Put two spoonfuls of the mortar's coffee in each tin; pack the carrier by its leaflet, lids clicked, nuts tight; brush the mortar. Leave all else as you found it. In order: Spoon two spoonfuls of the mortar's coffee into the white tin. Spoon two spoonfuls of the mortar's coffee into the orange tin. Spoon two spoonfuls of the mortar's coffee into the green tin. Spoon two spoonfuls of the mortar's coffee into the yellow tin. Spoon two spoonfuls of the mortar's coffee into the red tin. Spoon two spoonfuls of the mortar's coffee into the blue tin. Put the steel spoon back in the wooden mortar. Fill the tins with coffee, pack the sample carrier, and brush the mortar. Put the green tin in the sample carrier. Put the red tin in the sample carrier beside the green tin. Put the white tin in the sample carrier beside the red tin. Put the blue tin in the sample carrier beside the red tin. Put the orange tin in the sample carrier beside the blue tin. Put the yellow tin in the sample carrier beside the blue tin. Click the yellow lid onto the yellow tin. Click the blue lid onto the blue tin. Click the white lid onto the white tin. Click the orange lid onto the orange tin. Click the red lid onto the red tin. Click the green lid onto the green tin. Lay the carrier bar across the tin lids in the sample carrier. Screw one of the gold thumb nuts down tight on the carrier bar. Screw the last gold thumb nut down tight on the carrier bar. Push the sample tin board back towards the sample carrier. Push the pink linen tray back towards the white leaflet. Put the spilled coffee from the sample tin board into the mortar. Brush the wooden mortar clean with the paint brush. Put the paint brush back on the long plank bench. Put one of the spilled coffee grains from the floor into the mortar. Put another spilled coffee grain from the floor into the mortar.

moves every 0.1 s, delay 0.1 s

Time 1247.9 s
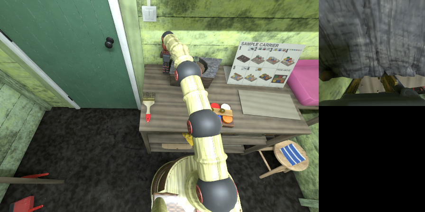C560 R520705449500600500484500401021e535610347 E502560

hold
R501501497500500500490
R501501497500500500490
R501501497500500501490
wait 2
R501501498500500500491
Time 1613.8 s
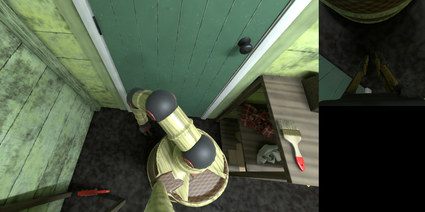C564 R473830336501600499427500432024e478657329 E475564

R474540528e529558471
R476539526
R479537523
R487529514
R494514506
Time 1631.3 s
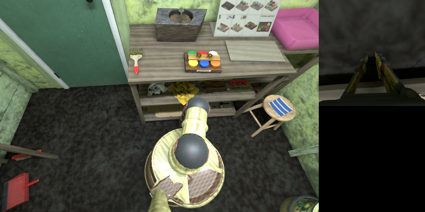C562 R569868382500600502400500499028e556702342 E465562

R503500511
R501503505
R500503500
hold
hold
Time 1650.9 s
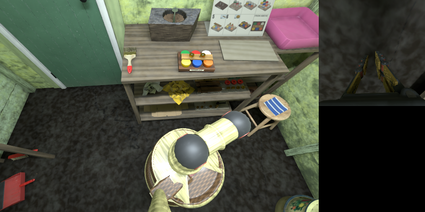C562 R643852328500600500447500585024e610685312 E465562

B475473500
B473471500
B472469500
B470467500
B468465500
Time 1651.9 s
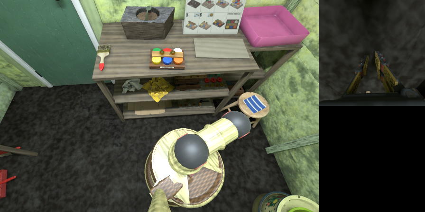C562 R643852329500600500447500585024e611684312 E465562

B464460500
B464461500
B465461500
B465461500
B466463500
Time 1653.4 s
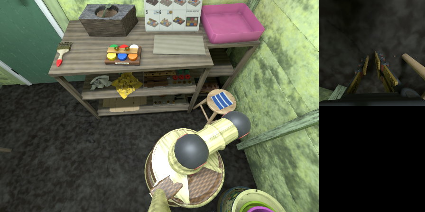C562 R642852329500600500447500585024e609684312 E465562

B489488500
B492491500
B494494500
hold
hold
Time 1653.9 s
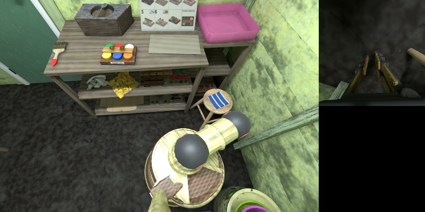C562 R642852329500600500447500585024e610684312 E465562

hold
R497499503500494500500
R493501508500487500500
R487502515500476500500
R481503522500465500500
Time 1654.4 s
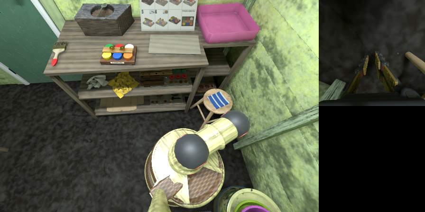C562 R639853332500600500431500572024e609685315 E465562

R477505526500458499500
R476507528500457499500
R476511530500463500500
R479514531501472500500
R483513525501482500500
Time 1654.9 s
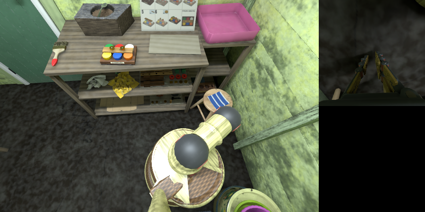C562 R628859348501600499400501510024e599691325 E465562

R489508518501490500500
R495503510501496500500
hold
hold
hold
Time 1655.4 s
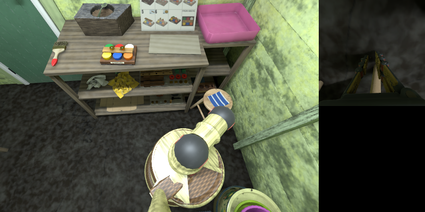C562 R625862353501600500400501500024e596695328 E465562

hold
hold
hold
R500499499
hold
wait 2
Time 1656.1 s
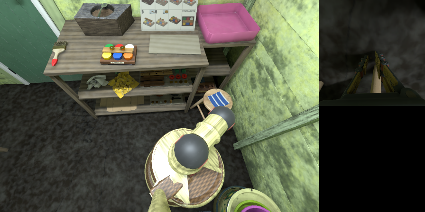C562 R625862352501600500400501500024e596695327 E465562

R502503502
R503508504
R501512503
R500512501
R500509500
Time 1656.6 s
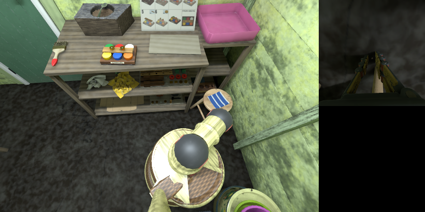C562 R625866354500600500400500501024e595700326 E465562

R500506500
hold
hold
R500501499500500500490
R500501499500500500490
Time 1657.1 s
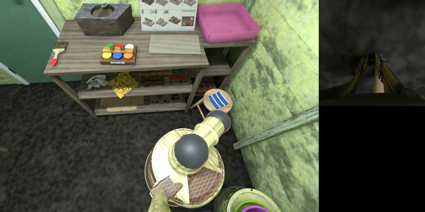C562 R626868354500600500400500500024e594704325 E465562

R500501499500500500490
hold
R499501499500500500490
R498500499500500500493
hold
hold
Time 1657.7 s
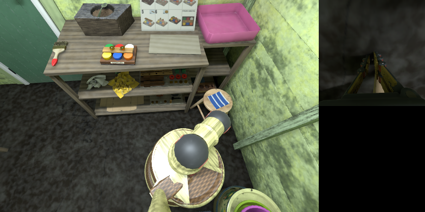C562 R626869354500600500400500500014e593704325 E465562

hold
R499500500
R500498500
R501493499
R502487496500501500500
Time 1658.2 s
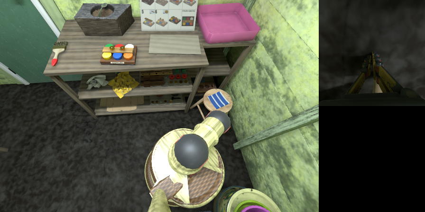C562 R625869353500600500400500500004e593704325 E465562

R506482489501507500500
R510481480500513500500
R513481474500517500500
R516481470500520500500
R519484461499527501500
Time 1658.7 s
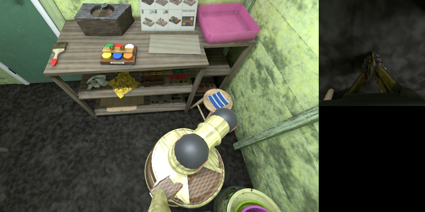C562 R629861346500600500401500517004e600693323 E465562

R523487453499535501500
R524489447500539500500
R525489446499540500500
R523490450499537500500
R520491457499533500500
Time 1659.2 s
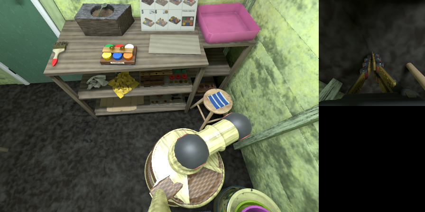C562 R642853318500600501437499578004e615684304 E465562

R514494468499524500500
R510495481499514500500
R504497492499506500500
R502498498499502499500
hold
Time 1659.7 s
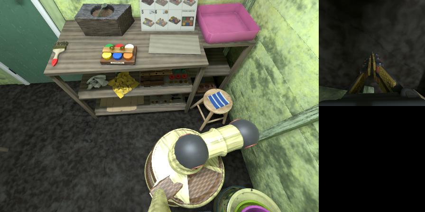C562 R648851306499600501464499593004e619682297 E465562

hold
hold
B503501500
B509504500
B518509500
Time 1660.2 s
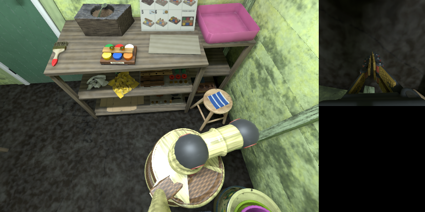C562 R647852306500600500464500593004e617682298 E465562

R499498500 B526513500
B533516500
B540519500
B546522500
B551525500
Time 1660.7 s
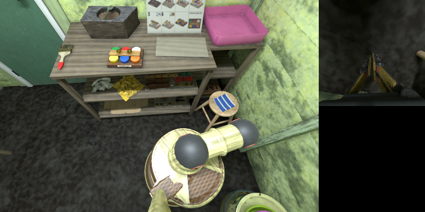C562 R647852306500600500464500593004e615682299 E465562

B556527500
B559528500
B561529500
B563530499
B563530499
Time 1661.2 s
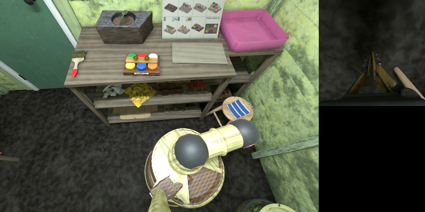C562 R648852306500600500464500593004e615682299 E465562

B561530500
B559529500
B556527500
B552525500
B546522500
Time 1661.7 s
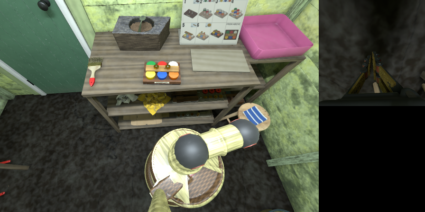C562 R648852306500600500464500593004e616682299 E465562

B540519500
B534516500
B526513500
B518509500
B510505500
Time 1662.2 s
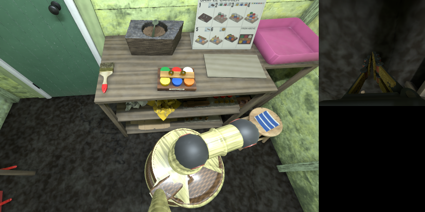C562 R649851305500600500464500593004e618682297 E465562

hold
hold
hold
hold
R498491499
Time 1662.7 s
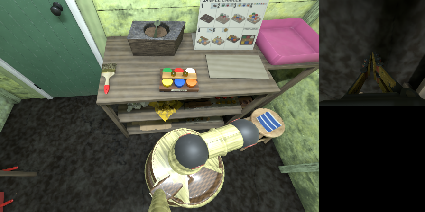C562 R648852306500600500464500593004e618682297 E465562

R495482498
R487470495
R477461491
R469454488
R465451486
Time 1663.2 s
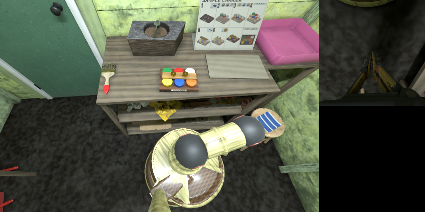C562 R641837303501600500464500593004e620662297 E465562

R468455488
R475461491
R478463492
R482461493
R486458495
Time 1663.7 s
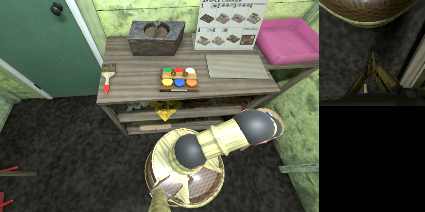C562 R626815298501600500464500593004e619639296 E465562

R489456496e466460490
R493449498
R495437499
R499432500
R499436500
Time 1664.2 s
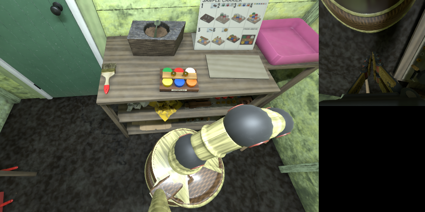C562 R623790296501600500464500593004e608617293 E465562

R500436500
R499435501
R499434502
R498435504500499501500
R497436509500497501500
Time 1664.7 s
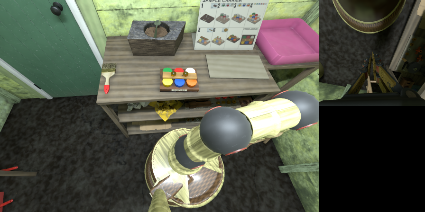C562 R622752297501600500464500593004e591579288 E465562

R495437514499495501500
R492438519499493501500
R489439522500492501500
R486441525500491501500
R484442528500490502500
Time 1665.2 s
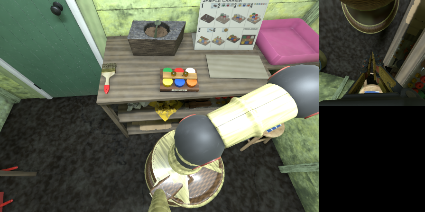C562 R619722304502600500455501589004e573560287 E465562

R482444530500489502500
R480445531500488501500
R477447531500488501500
R474448531500487502500
R471449531501486502500
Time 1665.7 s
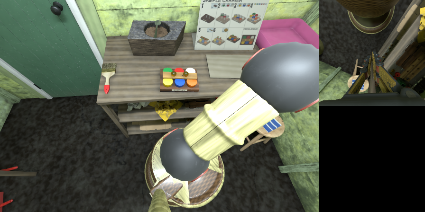C562 R608689322502600499436502577004e547543280 E465562

R469450532501486502500
R469450531500486501500
R471450530500487501500
R473450532501487502500
R474451536501487502500
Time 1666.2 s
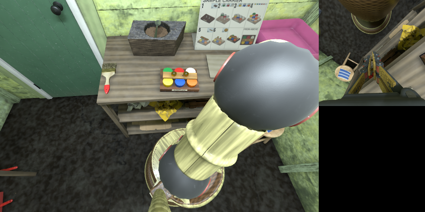C562 R593665337502600499420502560004e536538272 E465562

R475454541500487502500
R475458544500487502500
R474461547500488501500
R473464548500488501500
R471467549501488501500
